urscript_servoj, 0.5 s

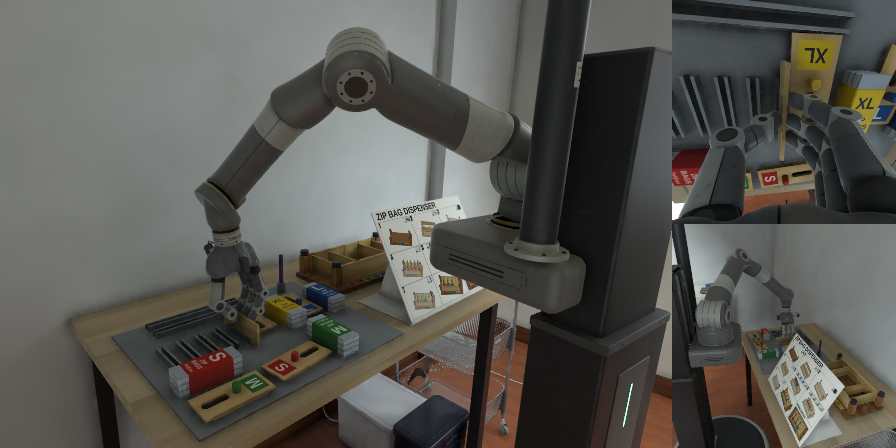R joints -77 61 -40 87 23 60 89, 460 437 63, 2 -12 -99, 17 -98 12, 1, tips 0 -13 176, 30 11 178, 0 11 178, -30 11 178. Torso joints 764. Base. Camera -404 749 493, 81 -54 -24, -55 -84 2
servoj([-1.3421, 1.0634, -0.7013, 1.5271, 0.3958, 1.0486, 1.5499])
rq_move(254)
set_thumb([0.000, -0.013, 0.176])
set_index([0.030, 0.011, 0.178])
set_middle([0.000, 0.011, 0.178])
set_ring([-0.030, 0.011, 0.178])
set_torso([0.764])
set_base([0.000, 0.000, 0.0000])

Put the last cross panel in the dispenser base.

servoj([-1.3417, 0.9715, -0.7449, 1.5910, 0.3494, 1.0857, 1.4973])
rq_move(255)
set_thumb([0.000, 0.009, 0.164])
set_index([0.030, -0.002, 0.173])
set_middle([0.000, 0.001, 0.174])
set_ring([-0.030, -0.001, 0.173])
